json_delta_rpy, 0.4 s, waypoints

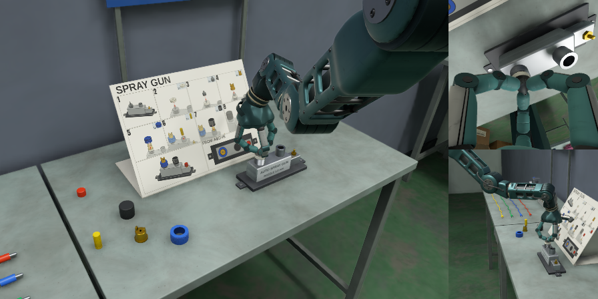R 457 -351 940, -21 -9 -97, -90 -37 23, 12, tips 0 -14 135, 12 7 136, -13 8 137. Base. Camera 0 394 1498, 52 -66 -54, -77 -64 4

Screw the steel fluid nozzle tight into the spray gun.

{"arm": {"position": {"x": -1.1, "y": 0.3, "z": -2.0}, "rotation": {"roll": -0.3, "pitch": 0.4, "yaw": -3.8}, "grip": 0.00, "thumb": {"thumb_x": 0.0, "thumb_y": 14.8, "thumb_z": -11.5}, "index": {"index_x": -18.7, "index_y": -11.8, "index_z": -16.9}, "middle": {"middle_x": 20.8, "middle_y": -13.2, "middle_z": -21.3}}}
